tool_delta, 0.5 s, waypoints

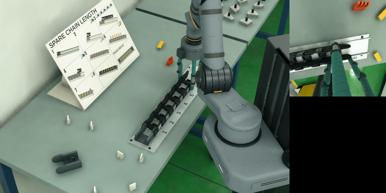R 187 1244 1487, -1 100 1, -6 -1 100, 76. Base. Camera 1272, 0 67 74, 100 0 0

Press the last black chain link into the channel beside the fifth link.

R500500502500500500490 B500500500
